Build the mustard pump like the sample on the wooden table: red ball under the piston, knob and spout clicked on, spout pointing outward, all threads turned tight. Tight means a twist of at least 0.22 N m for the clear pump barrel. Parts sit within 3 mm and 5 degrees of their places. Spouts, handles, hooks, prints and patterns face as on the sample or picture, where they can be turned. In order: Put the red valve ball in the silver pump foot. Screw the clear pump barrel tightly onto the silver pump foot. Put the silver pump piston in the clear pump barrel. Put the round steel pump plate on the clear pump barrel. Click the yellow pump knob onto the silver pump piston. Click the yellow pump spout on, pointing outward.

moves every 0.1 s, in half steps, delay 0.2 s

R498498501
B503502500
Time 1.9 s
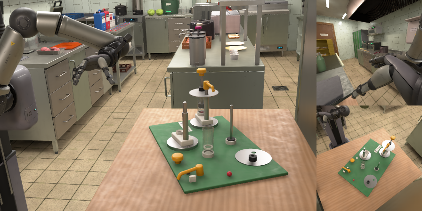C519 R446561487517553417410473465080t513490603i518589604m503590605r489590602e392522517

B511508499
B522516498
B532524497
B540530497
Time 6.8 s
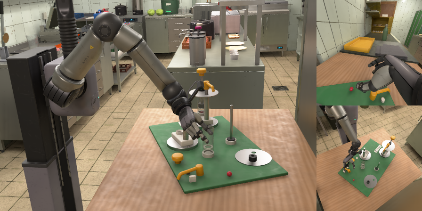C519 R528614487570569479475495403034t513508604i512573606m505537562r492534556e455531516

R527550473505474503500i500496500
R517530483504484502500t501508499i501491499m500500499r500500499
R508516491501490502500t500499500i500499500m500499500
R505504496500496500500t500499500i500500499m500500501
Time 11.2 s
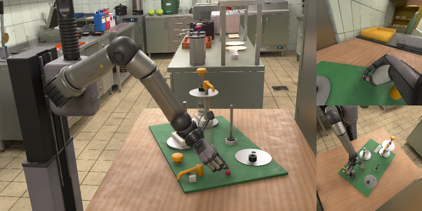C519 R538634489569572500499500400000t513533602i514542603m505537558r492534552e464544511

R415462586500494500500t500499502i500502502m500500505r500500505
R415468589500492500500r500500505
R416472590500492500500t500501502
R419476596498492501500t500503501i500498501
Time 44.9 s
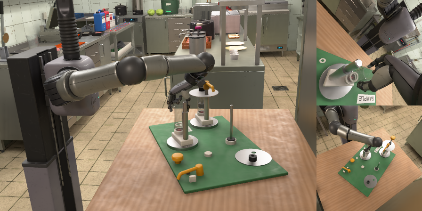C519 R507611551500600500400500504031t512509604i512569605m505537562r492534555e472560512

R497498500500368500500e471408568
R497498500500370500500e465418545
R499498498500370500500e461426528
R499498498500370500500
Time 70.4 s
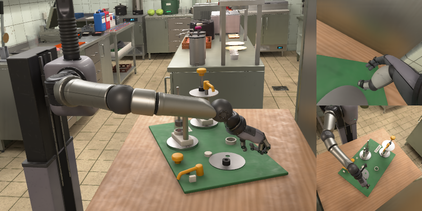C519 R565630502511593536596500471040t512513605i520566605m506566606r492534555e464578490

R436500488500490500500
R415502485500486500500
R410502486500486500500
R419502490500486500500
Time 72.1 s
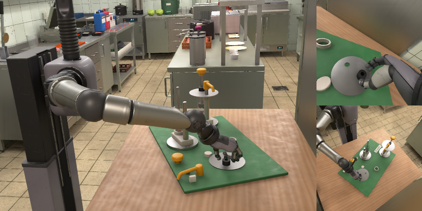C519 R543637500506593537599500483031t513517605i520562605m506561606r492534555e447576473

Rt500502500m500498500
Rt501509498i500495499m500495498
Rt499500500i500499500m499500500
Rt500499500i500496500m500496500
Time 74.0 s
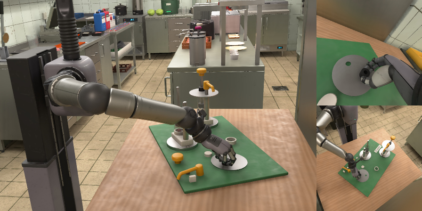C519 R542638501524593528576500436018t512525604i521555605m504554604r492535548e448571475

R494496508500546500500i497486495r500501499
R493498511500546500500
R492500512500546500500
R493502514499542498500
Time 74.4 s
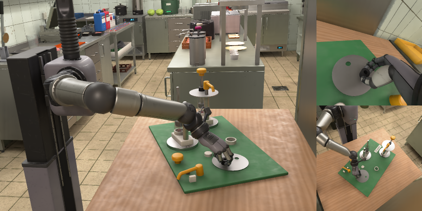C519 R541638502531593520556500417018t512525604i520556605m504554604r492536547e452571478

R495502512499536498500t503519494i499489497m500491497
R496500508500522500500t501507498i500496499m500497499
Rt500499500i500501500m500501500
Rt500498500i499502500m500502500
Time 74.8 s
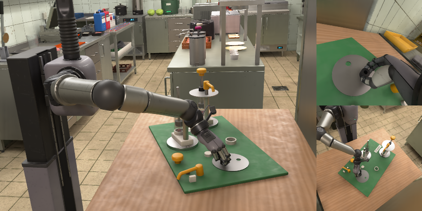C519 R541639503535593513536499407018t512524604i520556605m504554605r492536547e457571482

R498500501500502500500t500497500i499503500m500504500
Rt500496500i500504500m500505500
Rt500490500i500509500m500512501r500499504
Ri500507500m501513501
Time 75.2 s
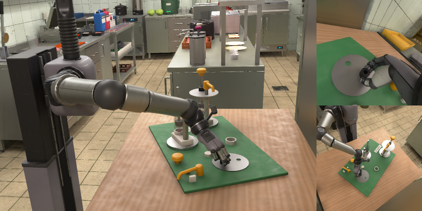C519 R540639503535593513534500406024t512521604i520559605m504557604r492536547e457571482

Rm502512501r500500505
Rt501498501m502509501r500499505
hold
Rr500499503
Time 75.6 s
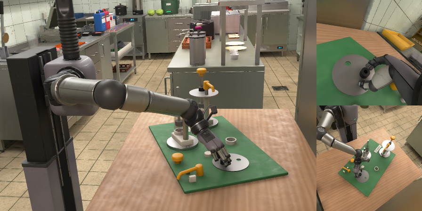C519 R540639503535593512534500406042t512512604i520566605m506569605r492535552e457571482

Rm500502500
Rm500501500
Rm500499500
Rm499498501
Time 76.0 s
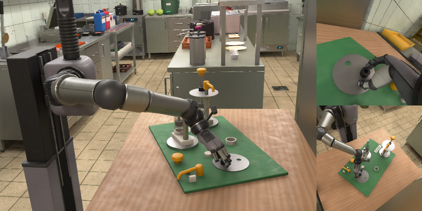C519 R540639503535593512534500406043t513513605i520566605m506571605r492534555e457571482

R497496503m499497501
R494488502
R492480499500498500500m499497500
R493474495500490500500m500497500
R496476493500480500500
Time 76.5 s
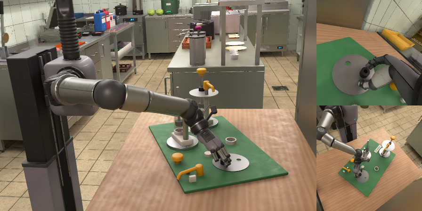C519 R540638503535593512534500406042t513513605i520566605m505569606r492534555e456571482

R501480492500476500500
R501484492500478500500
R500488497500484500500
R500492500
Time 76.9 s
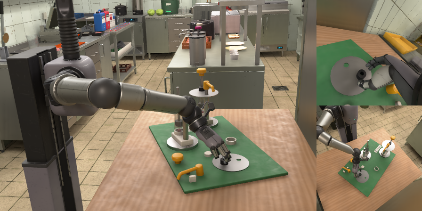C519 R540634501533593516544500410041t513513605i520566605m506566606r492534555e453569479

hold
hold
hold
R503508503502500499500t500503499i500498500m500497499
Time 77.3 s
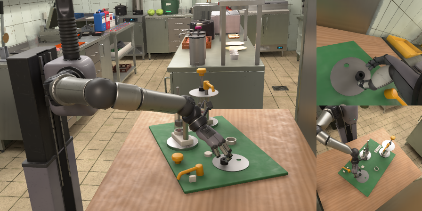C519 R540633501532593518549500413041t513513605i520566605m506566606r492534555e452569478

R505518506t500509498i500495499m500495498r500500499
R509528508t500505500i500495500m500494500r500499500
R510528509t500504500i500495500
Rt500502501i500496501m500496501r500500501
Rt500506499i500497499m500497499
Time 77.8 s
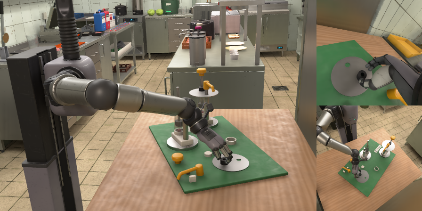C519 R541637502533593519549500413030t513519604i520562605m506561605r492534555e453571479

R500500503t501517496i499492498m499492497r500500498
Rt500501500i500499500m500499500r499500500
Rt500497501m500501501r500500501
Rt500496501r500500501
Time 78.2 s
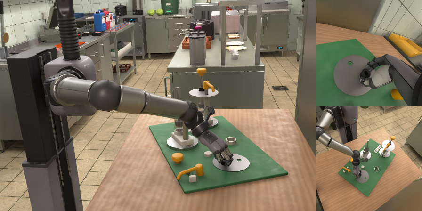C519 R542639502533593519549500413020t513524604i520557605m505557604r492534555e454571480

Rt500488500i500509500m500510500
Rt500491500i500508500m500509500
Rm500509500
Rt500498500m500503500
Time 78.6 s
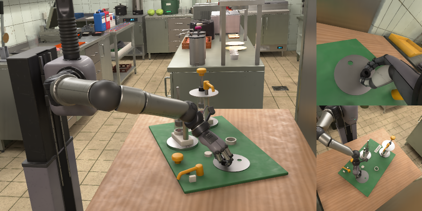C519 R542639502533593519549500413033t513516605i520562606m505562605r492534555e454571480

Rm500500499
Rm500499500
R496492501
R492482499
R492478496500494500500e484496487
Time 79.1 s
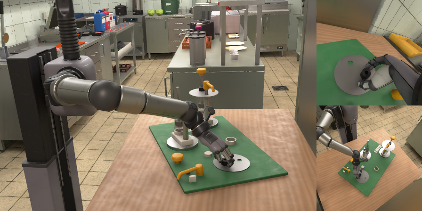C519 R542638502533593519549500413041t512512605i520566606m505567605r492534555e454571480

R495482497498482501500e482502484
R500488497498470501500
R502494499498462501500
R502494499498458501500
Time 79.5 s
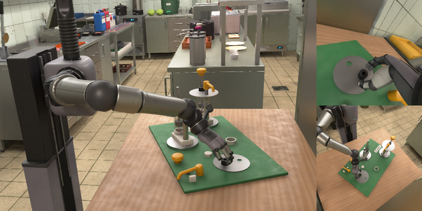C519 R541636501530593521556500417041t512512605i520566606m505567605r492534555e451571477

R503494497497456503500
R503494497497454503500
R504494499497454503500
R503494500498454501500
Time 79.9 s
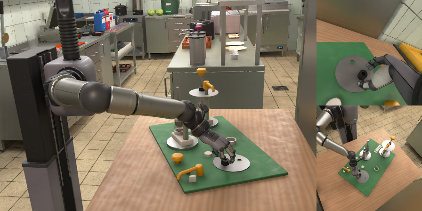C519 R541635501523594527576500435041t512512605i520566606m505567605r492534555e448570475

R503494500497454500500
R502494499497454500500
R503494497496456501500
R504492499496456501500
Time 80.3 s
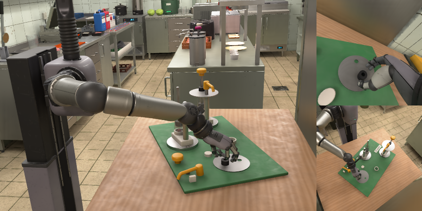C519 R542634501514594531591500458041t512512605i520566606m505567605r492534555e446570474

R503494500496454501500
R503494500497458500500
R501494502497464500500
R501496502499474498500
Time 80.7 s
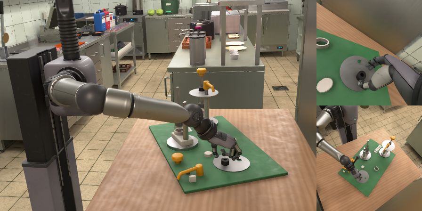C519 R542634500505595531599500483041t512512605i520566606m505567605r492534555e446572474

hold
R498498501500492500500
hold
hold
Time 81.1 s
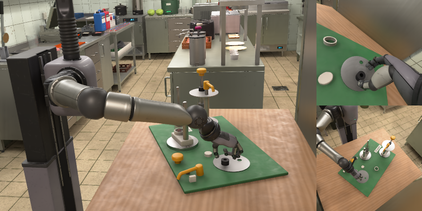C519 R542633500502595531600500495041t512512605i520566606m505567605r492534555e447574474

hold
hold
R499508506t500504500i500498500m500498500
R501520507497502500500t501511499i500495499m500495499r500500498
R500530510t500505500i500495500m500495500r500501500
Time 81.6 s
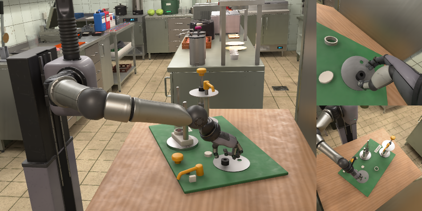C519 R542634500501595531600500496041t512513605i520566606m505566605r492534555e447574474

R500530510t500504500i500495500m500495500r500500501
R499520508500500500500t500501500i500496500m500496500r500500501
Rt500507498m500497499
Rt501517495i499492498m500493497r500500498
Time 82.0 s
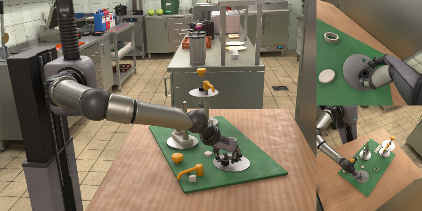C519 R542639501501595530600500495028t513519605i520560605m505560605r492534556e448576474

Rt502526491i499488497m499489496
Rt502517495i499492498m500493498r500500497
Rt502513497
R500498503t501509498i499494499m500496500r500500498
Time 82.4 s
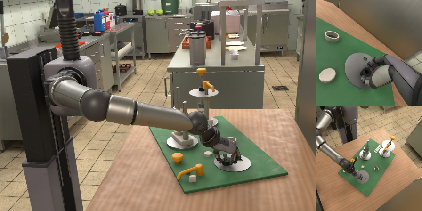C519 R542639501501595530600500495019t512526603i520558605m505557604r492534554e448576474

Rt501506499i499496499m500498500r500500498
R501498502t501503499i500498499m500499500r500500498
Rt501501500i500499500m500499500r500500498
R500498503t500501500m500501500r500501498
Rt500501500i500499500r500501499
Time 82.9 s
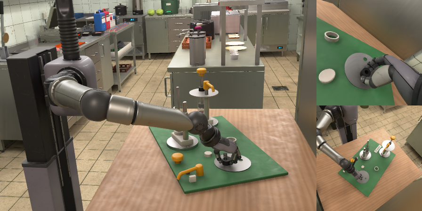C519 R543639501501595530600500495021t513524604i520558605m505557605r492534550e449576475

Rt500502500i500498500m500499500r500501500
Rt500501500m500499500r500500501
Rt500505499i499496499m500497500r500500502
Rt501511497i499493499m500495499r500500501
Rt501518494i499490497m500492497r500500499
Rt502518494r500500498
R498488504500504500500t502519494i499490497m500492497
R494468508500508500500t502518494r500501498
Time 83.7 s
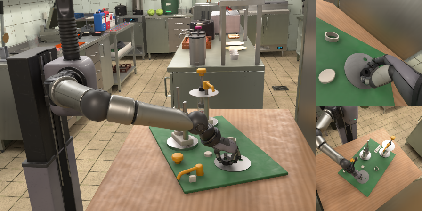C519 R543639502501595530600500495019t513525604i520557605m505556604r492535550e449576475

R487446516500520500500
R476428525502532499500t502521493i498488497m499491497r500501498
R468418534502542499500t503523491i498487496m499489496
R467416538500546497500t503526489i498485495m499488495
